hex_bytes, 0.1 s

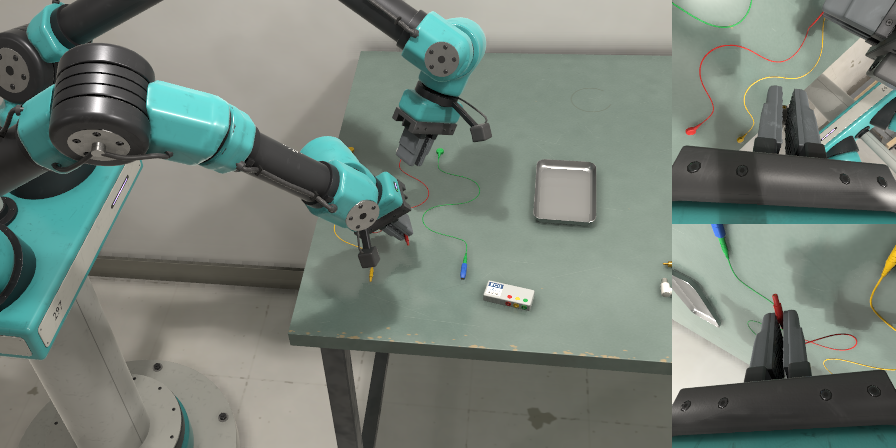R 9 993 999, 52 83 21, -84 53 -4, 5. L 33 939 1105, -42 87 -28, -71 -50 -49, 8. Camera 1853, -7 70 71, 100 9 0

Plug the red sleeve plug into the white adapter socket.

7997E97D48E979574DFFF801800800800800800FEB
